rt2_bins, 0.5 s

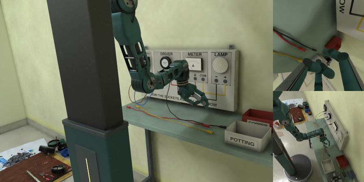R 477 -147 936, 28 -65 -70, 22 -67 71, 32, tips 0 30 107, 19 11 153, -19 11 152. Base. Camera -594 -620 1357, 73 63 -26, 63 -77 -9

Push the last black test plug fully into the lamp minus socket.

0 117 81 100 123 136 82 201 128 128 128 128 128 128 128 128 128 128 128 128
